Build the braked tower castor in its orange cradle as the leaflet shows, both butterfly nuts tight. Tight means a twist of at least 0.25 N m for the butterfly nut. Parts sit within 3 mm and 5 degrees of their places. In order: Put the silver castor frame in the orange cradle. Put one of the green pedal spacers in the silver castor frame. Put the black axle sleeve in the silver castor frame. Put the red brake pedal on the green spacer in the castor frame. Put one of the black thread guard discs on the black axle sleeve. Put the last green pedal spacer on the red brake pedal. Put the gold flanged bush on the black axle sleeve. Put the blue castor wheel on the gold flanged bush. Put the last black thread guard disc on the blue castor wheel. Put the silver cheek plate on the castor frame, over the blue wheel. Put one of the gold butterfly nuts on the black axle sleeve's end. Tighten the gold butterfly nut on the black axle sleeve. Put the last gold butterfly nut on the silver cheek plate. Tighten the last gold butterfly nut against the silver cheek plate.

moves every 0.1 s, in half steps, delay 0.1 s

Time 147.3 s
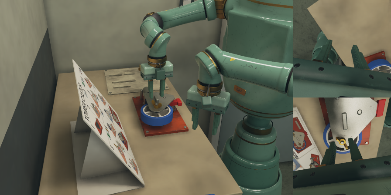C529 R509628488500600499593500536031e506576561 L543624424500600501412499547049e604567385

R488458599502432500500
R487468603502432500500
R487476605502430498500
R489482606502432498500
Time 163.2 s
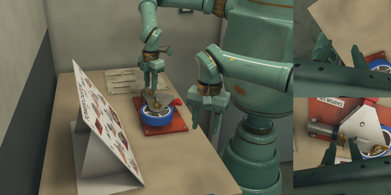C529 R504634510501600500568499427031e506553578 L543624424500600501412499547049e604567385

R500526500500466500500
R500514500500478500500
hold
hold
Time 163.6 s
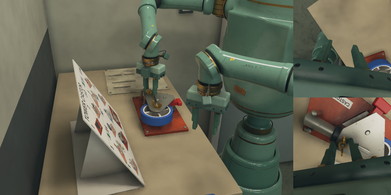C529 R504639510501600500582499442031e506555577 L543624424500600501412500547049e604567385

hold
R502498498500500502468
hold
hold
R500498500
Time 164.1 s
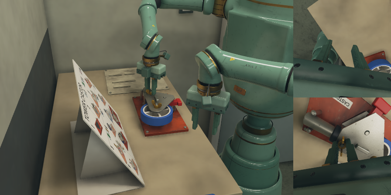C529 R504638510500600500582500442019e506555577 L543624424500600501412500547049e604567385

hold
R500498500500508500500
R500498500500546500500
R500498498498588500500
R502498498498608500500
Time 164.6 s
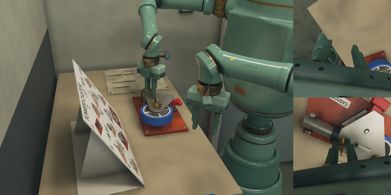C529 R504638510500600500573500431019e506556577 L543624424500600501412500547049e604567385

R502498498498612500500
R502498498498610500500
R502498498498612500500
R502498498498612500500
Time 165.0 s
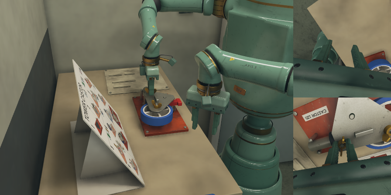C529 R504638510500600500491500400019e506561579 L542624424500600501412500547049e604567385

R502498498498612500500
R502498498498612500500
R502498498498610500500
R502498498498612502500
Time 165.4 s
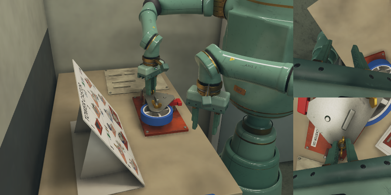C529 R504639510501600500428501431019e507564580 L542624424500600501412500547049e604567385

R503498496498610502500
R503498496498610500500
R503498496498612500500
R503498496498610500500
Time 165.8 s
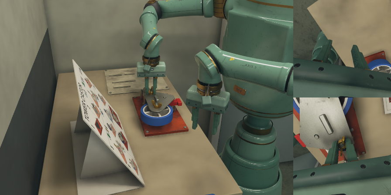C529 R504639510500600500400500506019e508569581 L542624424500600501412500547049e604567385

R503498496498612500500
R501498496498612500500
R501498496498610500500
R501498496498612500500
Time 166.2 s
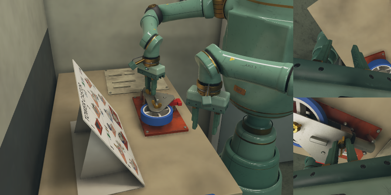C529 R504639510501600500436500577019e509574581 L542624424500600501412500547049e604567385

R501498496498612500500
R501498496498612502500
R501498496498612502500
R501498496498610500500
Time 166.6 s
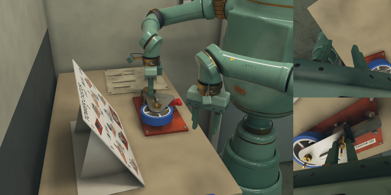C529 R504639510500600500514500599019e510579582 L543624424500600501412500547049e604567385

R501498496498610500500
R500498498498612500500
R502498498498612500500
R502498498498610500500e504508499
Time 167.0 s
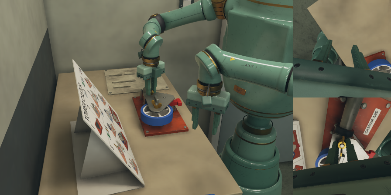C529 R504639510501600500582499558019e512584582 L543624424500600501412500547049e604567385

R502498498498612500500
R502498498498612500500
R502498498498604500500
R502498498500564500500
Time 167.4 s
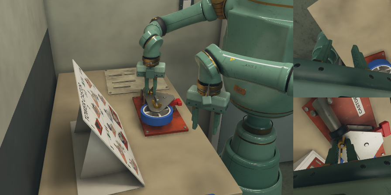C529 R504639510500600500598500479019e514588582 L542624424500600501412500547049e604567385

hold
R502498498498504500500
hold
hold
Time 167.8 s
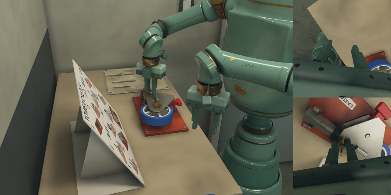C529 R504639510500600500588500452019e515590581 L542624424500600501412500547049e604567385

R502498498500498500515
R502498498500498500513
hold
hold
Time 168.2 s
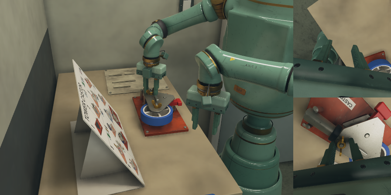C529 R504639510500600500588500452032e515590581 L543624424500600501412499547049e604567385

R500494500500498500500
R502472500500484500500
R502452500500466500500
R502462500500434500500
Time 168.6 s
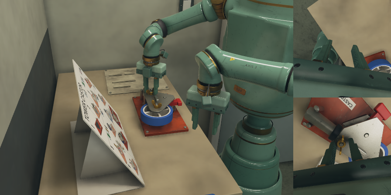C529 R504635510500600500591500459032e513587581 L542624424500600501412500547049e604567385

R502484500500404500500
R500498502500390500500
R500500502500388500500
R500498500500390500500
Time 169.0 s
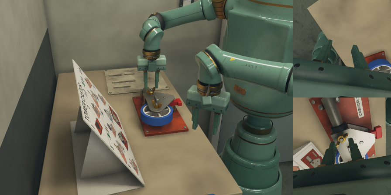C529 R504632510500600500599500517032e511582582 L543624424500600501412500547049e604567385

R502498500500390502500
R502498500500388502500
R500500500500388500500
R500500500502390500500
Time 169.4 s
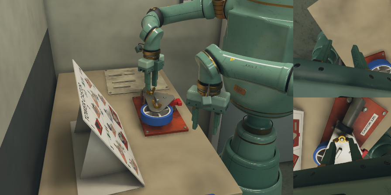C529 R505632510500600499555500584032e510576582 L543624424500600501412500547049e604567385

R500498502500388502500
R502498500500388502500
R502498500500390500500
R500498500500388500500
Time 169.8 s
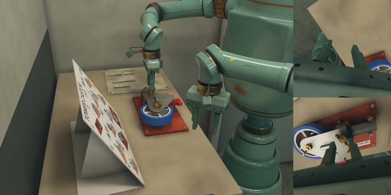C529 R504632510500600499476501597032e509571582 L543624424500600501412500547049e604567385

R500498500500388500500
R502500500500390500500
R502500500500390502500
R500498500500390502500
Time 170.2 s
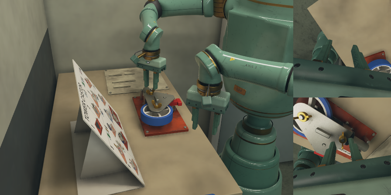C529 R504632510501600499412501548032e508566581 L543624424500600501412500547049e604567385

R500498502502388500500
R500498502502388500500
R500500500500390500500
R502500500500388500500
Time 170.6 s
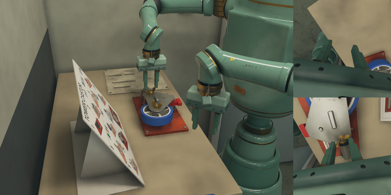C529 R504632510500600500405500469032e507562581 L543624424500600501412500547049e604567385

R502498500500388500500
R500498500500388500500
R500498500502388500500
R500498500502388500500
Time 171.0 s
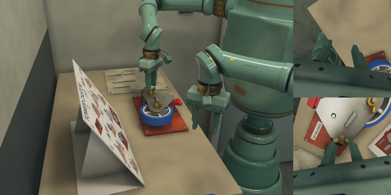C529 R504632510500600499458499409032e507558580 L543624424500600501412500547049e604567385

R500498500500390500500
R502500500500390500500
R502502502500394502500
R500516500500418500500
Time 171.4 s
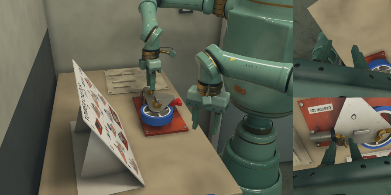C529 R504632510500600499538499407032e506554579 L543624424500600501412500547049e604567385

R500530500502446500500
R500532500502460500500
R500526500500466500500
R502514500500478500500
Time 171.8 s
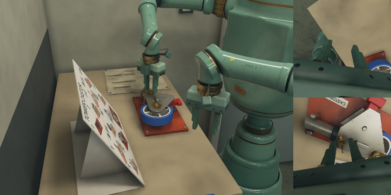C529 R504637510500600500576500435032e506554577 L542624424500600501412500547049e604567385

R502504502
hold
hold
R500498500498500500468
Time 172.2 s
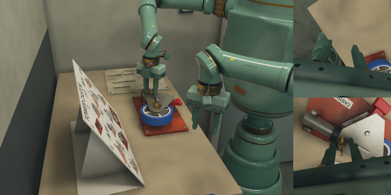C529 R504639510500600500582500443032e506555576 L543624424500600501412499547049e604567385

hold
hold
hold
R502500500500508500500
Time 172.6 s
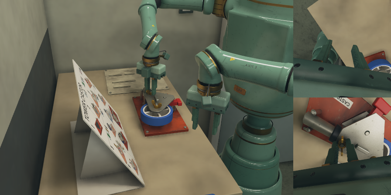C529 R504639510501600499582499443019e506555577 L543624424500600501412500547049e604567385

R502500500500546500500
R502500498500588500500
R502500498500608500500
R502500498498610498500
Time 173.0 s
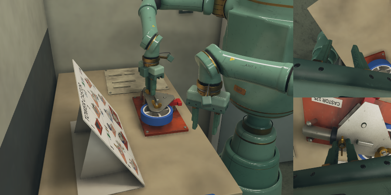C529 R504639510500600500542500409019e506557577 L542624424500600501412500547049e604567385

R502500498498610498500
R502500498498612498500
R502500498498612500500
R501500496498614500500
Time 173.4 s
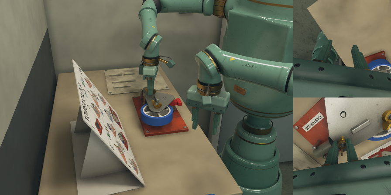C529 R504639510501600500463500407019e507562579 L542624424500600501412500547049e604567385

R501500496498612500500
R501500496498612500500
R501500496498610500500
R501500496498612500500
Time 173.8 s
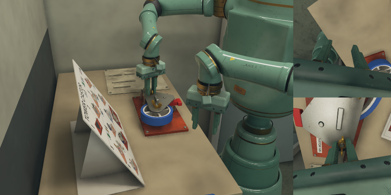C529 R504639510501600499407500464019e507566580 L543624424500600501412500547049e604567385

R500500498498612500500
R500500498498612500500e504516503
R500500498498610500500
R500500498498612498500
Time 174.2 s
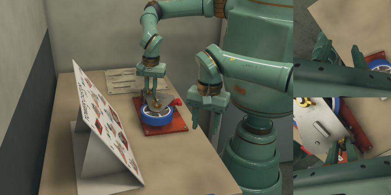C529 R504639510500600499406500534019e508569581 L543624424500600501412499547049e604567385

R500500498498612498500
R500500498498612500500
R500500498498612500500
R500500498498610500500
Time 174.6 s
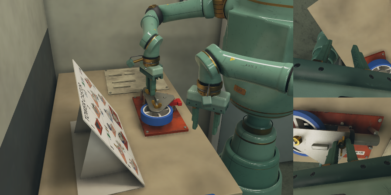C529 R504639510500600499461501592019e509574582 L543624424500600501412499547049e604567385

R500500498498612500500
R500500498498612500500
R500500498498612500500
R500500498498610500500
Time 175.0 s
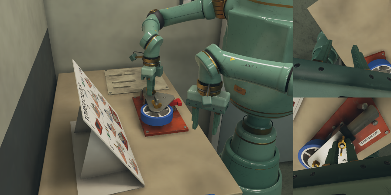C529 R504639510500600500550500586019e511580582 L543624424500600501412500547049e604567385

R502500498498610500500
R502500498498612500500
R502500498498612500500
R502500498498612498500
